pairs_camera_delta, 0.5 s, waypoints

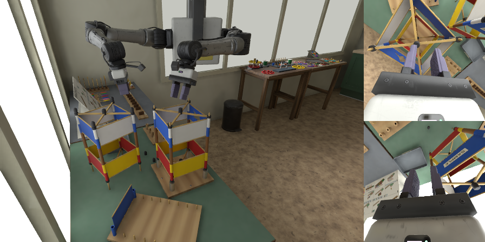R -259 -139 920, 12 86 50, 17 48 -86, 26. L -11 -98 786, -24 96 12, -84 -27 48, 32. Camera 676, -1 -87 -48

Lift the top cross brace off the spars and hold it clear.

R: position x=+0 y=+0 z=+0 rotation rx=+0.0 ry=+0.1 rz=+0.0 | L: position x=+0 y=+17 z=-29 rotation rx=-2.0 ry=+0.8 rz=+1.3
